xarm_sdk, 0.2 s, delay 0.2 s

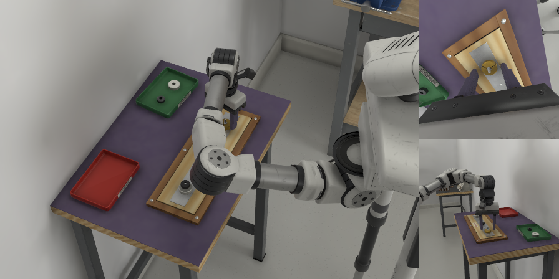R 568 -291 43, 1 0 -100, -78 62 -1, 51. Base. Camera 492 1043 1496, 6 -65 -75, -100 -6 -3
arm.set_servo_cartesian([568.3, -291.3, 43.0, -179.5, 0.2, -128.4])
arm.set_gripper_position(397)
base.move(0.0, 0.0, 0.0)

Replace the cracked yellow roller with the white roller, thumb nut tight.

arm.set_servo_cartesian([568.5, -291.1, 32.5, -179.5, 0.1, -128.5])
